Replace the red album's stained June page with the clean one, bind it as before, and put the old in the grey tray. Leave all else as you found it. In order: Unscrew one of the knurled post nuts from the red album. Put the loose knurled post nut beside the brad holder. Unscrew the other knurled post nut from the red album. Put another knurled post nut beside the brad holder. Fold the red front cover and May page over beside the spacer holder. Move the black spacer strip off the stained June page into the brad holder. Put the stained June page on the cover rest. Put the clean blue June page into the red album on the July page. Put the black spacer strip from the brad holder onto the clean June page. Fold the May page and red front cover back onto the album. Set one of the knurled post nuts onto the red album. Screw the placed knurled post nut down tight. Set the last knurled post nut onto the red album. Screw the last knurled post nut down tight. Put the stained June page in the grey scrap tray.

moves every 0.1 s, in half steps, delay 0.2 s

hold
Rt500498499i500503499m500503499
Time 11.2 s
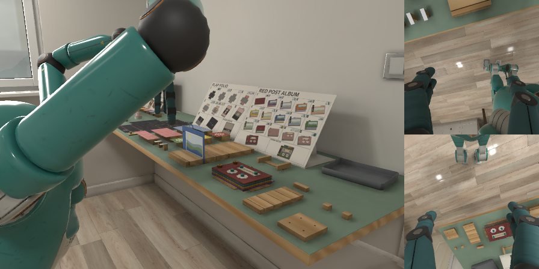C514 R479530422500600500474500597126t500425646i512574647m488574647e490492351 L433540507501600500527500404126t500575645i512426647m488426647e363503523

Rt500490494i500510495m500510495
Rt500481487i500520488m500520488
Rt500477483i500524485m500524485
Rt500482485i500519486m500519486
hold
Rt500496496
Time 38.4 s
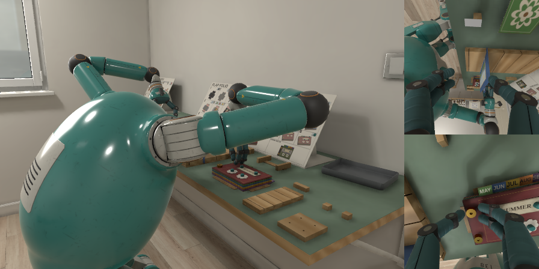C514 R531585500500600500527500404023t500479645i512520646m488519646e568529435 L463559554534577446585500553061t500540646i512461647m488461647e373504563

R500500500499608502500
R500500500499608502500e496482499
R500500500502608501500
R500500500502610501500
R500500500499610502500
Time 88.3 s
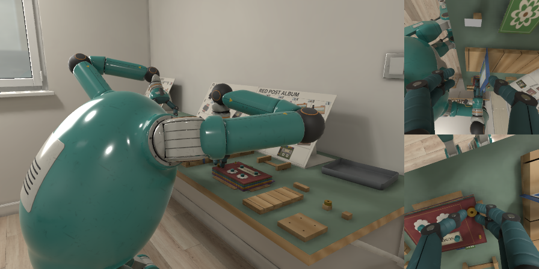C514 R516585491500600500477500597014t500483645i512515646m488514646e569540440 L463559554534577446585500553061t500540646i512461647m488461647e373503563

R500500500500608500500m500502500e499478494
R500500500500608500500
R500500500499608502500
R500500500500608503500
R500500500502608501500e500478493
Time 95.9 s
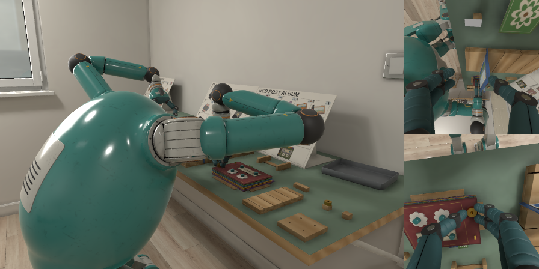C514 R516585491500600500460500592012t500483646i512513647m488512646e569542441 L463559554534577446585500553061t500540646i512461647m488461647e373503563

R500500500499608502500i500504500
R500500500500610500500i500501500m500503501
R500500500500608500500e500478493
R500500500499608502500
R500500500500608503500
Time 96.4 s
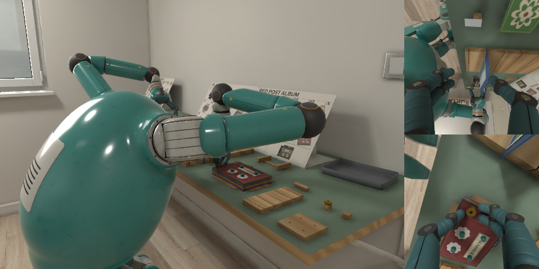C514 R516585491500600500557500582024t500479646i512520647m488519646e569537439 L463559554534577446585500553061t500540646i512461647m488461647e373503563

R500500500500608500500
R500500500500608500500e498478496 Le501500498
R499500502499608502500
R500500500499608502500
R500500500499608502500e496478495
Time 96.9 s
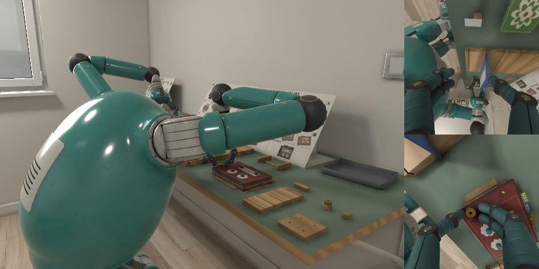C514 R516585491500600500600500495024t500479646i512520647m488520647e568532438 L463559554534577446585500553061t500540646i512461647m488461647e373503563

R500500500500608500500
R500498500500608500500
R498500499500608503500
R500500500500608503500
R500500500499608502500e495478496
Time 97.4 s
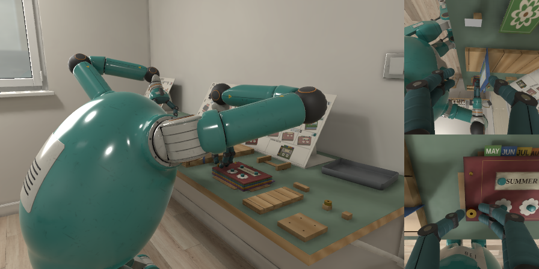C514 R516585491501600500548500412024t500479646i512520647m488520647e568527437 L463559554534577446585500553061t500540646i512461647m488461647e373503563

R500500500499610502500
R500500500500610500500
R500500500499608502500
R500500500499608502500e494480498
R500500500499600502500
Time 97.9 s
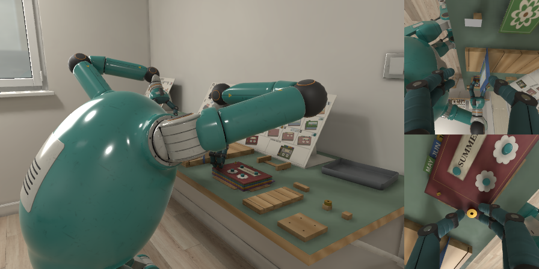C514 R516585491500600500449500414024t500479646i512520647m488520647e567522436 L463559554534577446585500553061t500540646i512461647m488461647e373503563

R499500502500562500500
R500500500500522500500
hold
hold
R500502500500498500500t500505500i500496500m500495500
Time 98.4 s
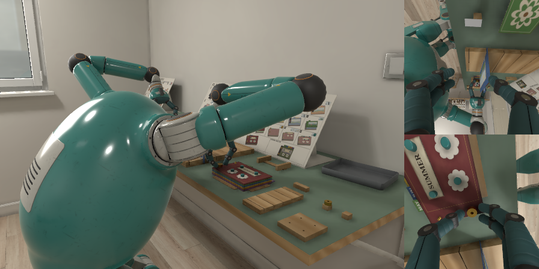C514 R516585491500600500406500466024t500479646i512520647m488520647e566519436 L463559554534577446585500553061t500540646i512461647m488461647e373503563

R500504500500496500500i500495500m500494500
R500504500500494500500t500505500i500495500m500494500
Rt500505500i500495500m500494500
R500500500500496500500t500501500i500495500m500494500
R500500500500494500500i500495500m500494500
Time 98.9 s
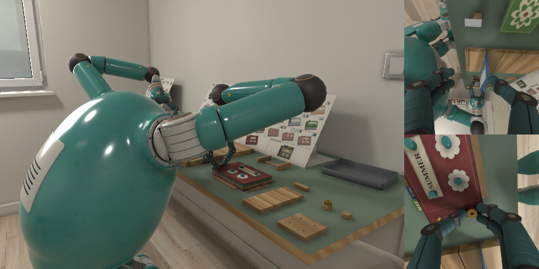C514 R516585491500600500407500464015t500483646i512516647m488515647e566519436 L463559554534577446585500553061t500540646i512461647m488461647e373503563

R500502500500492500500i500495500m500499499
R500502500500486500500t500503499i500499500m500497499
R500500500500450500500t500507498i500497499m500494498
R500500500501412498500t500510496i500496497m500492497e502508501
R500500500501396498500i500495497
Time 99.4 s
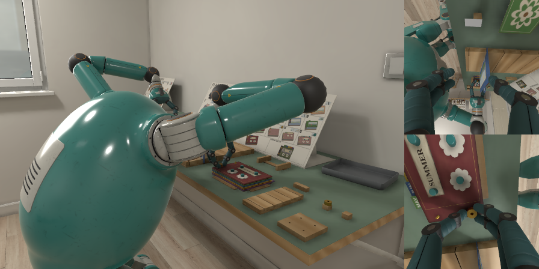C514 R516586491500600500410500457011t500484646i512511647m488512647e566520436 L463559554534577446585500553061t500540646i512461647m488461647e373503563

R500500500501392498500t500509496i500494497m500493497
R500500500501392498500t500510497m500492497
R501500498501392498500t500510496i500493498m500491497e502516504
R503500500500392497500
R503500500500392497500
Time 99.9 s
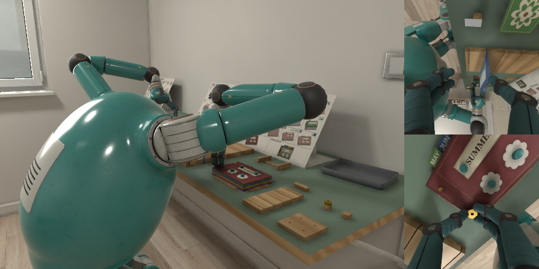C514 R516586491500600500481500402007t500486645i512511646m488510647e567524436 L463559554534577446585500553061t500540646i512461647m488461647e373503563

R503500500501394498500e502512501
R503500500501392498500
R501500498501392498500
R503500500501392498500
R503500500501392498500e503514500
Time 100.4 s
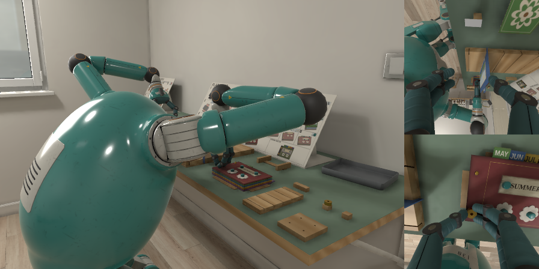C514 R516585491500600500574500433007t500485646i512509646m488509647e568528437 L463559554534577446585500553061t500540646i512461647m488461647e373503563

R503500500500394497500
R503500500500392497500
R503500500500392500500e503516500
R503500500500392500500
R502502501501392498500
